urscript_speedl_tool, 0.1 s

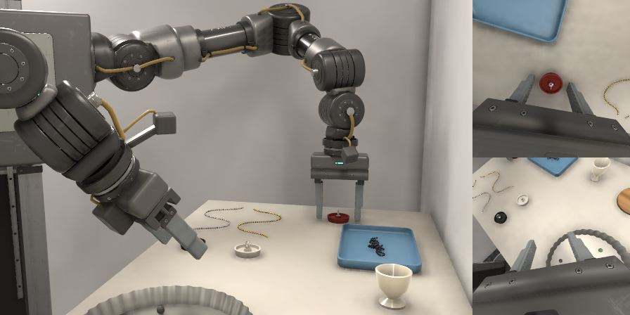R -74 209 612, 51 74 44, 65 0 -76, 64. L 205 281 986, 0 100 0, -98 0 21, 65. Camera 298, 0 17 99, 100 1 0

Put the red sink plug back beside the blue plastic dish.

speedl(in_tool([0.000, 0.000, 0.000, 0.00, 0.00, 0.00]), a=5) # right
rq_move(108) # right
speedl(in_tool([-0.003, -0.002, -0.069, 0.00, 0.00, 0.00]), a=5) # left
rq_move(105) # left
